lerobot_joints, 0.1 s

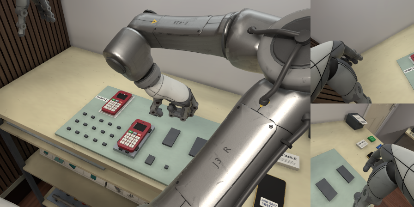R joints 130 59 -107 111 -79 101 -34, 504 -198 176, 12 2 -99, 20 -98 0, 34, tips 14 16 125, 16 85 126, 7 47 80, -11 44 71. L joints 87 68 -34 113 83 -107 60, 595 262 323, 0 0 -100, -100 0 0, 104, tips 9 10 133, 25 -112 135, 7 -113 135, -11 -113 131. Torso joints 555. Camera 25 -299 628, 73 23 -65, 32 -95 2
{"right_j1.pos": 129.6, "right_j2.pos": 59.4, "right_j3.pos": -106.9, "right_j4.pos": 111.3, "right_j5.pos": -79.4, "right_j6.pos": 100.9, "right_j7.pos": -34.4, "right_grip.pos": 32, "right_thumb_x.pos": 13.8, "right_thumb_y.pos": 16.4, "right_thumb_z.pos": 125.2, "right_index_x.pos": 16.5, "right_index_y.pos": 85.3, "right_index_z.pos": 126.5, "right_middle_x.pos": 6.7, "right_middle_y.pos": 47.3, "right_middle_z.pos": 80.4, "right_ring_x.pos": -10.8, "right_ring_y.pos": 43.7, "right_ring_z.pos": 71.3, "left_j1.pos": 86.6, "left_j2.pos": 68.3, "left_j3.pos": -34.3, "left_j4.pos": 113.5, "left_j5.pos": 83.2, "left_j6.pos": -107.4, "left_j7.pos": 60.1, "left_grip.pos": 100, "left_thumb_x.pos": 8.8, "left_thumb_y.pos": 9.9, "left_thumb_z.pos": 133.1, "left_index_x.pos": 24.9, "left_index_y.pos": -112.5, "left_index_z.pos": 134.8, "left_middle_x.pos": 6.5, "left_middle_y.pos": -112.6, "left_middle_z.pos": 135.3, "left_ring_x.pos": -11.3, "left_ring_y.pos": -113.2, "left_ring_z.pos": 131.3, "t1.pos": 555.3}

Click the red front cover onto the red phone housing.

{"right_j1.pos": 131.3, "right_j2.pos": 64.4, "right_j3.pos": -106.1, "right_j4.pos": 112.5, "right_j5.pos": -80.9, "right_j6.pos": 102.3, "right_j7.pos": -42.1, "right_grip.pos": 37, "right_thumb_x.pos": 13.2, "right_thumb_y.pos": 13.2, "right_thumb_z.pos": 127.6, "right_index_x.pos": 16.5, "right_index_y.pos": 86.3, "right_index_z.pos": 127.5, "right_middle_x.pos": 6.7, "right_middle_y.pos": 47.6, "right_middle_z.pos": 80.0, "right_ring_x.pos": -10.1, "right_ring_y.pos": 43.2, "right_ring_z.pos": 71.4, "left_j1.pos": 86.6, "left_j2.pos": 68.3, "left_j3.pos": -34.4, "left_j4.pos": 113.4, "left_j5.pos": 83.2, "left_j6.pos": -107.4, "left_j7.pos": 60.1, "left_grip.pos": 100, "left_thumb_x.pos": 8.8, "left_thumb_y.pos": 9.9, "left_thumb_z.pos": 133.1, "left_index_x.pos": 24.9, "left_index_y.pos": -112.5, "left_index_z.pos": 134.8, "left_middle_x.pos": 6.5, "left_middle_y.pos": -112.6, "left_middle_z.pos": 135.3, "left_ring_x.pos": -11.3, "left_ring_y.pos": -113.2, "left_ring_z.pos": 131.3, "t1.pos": 555.2}
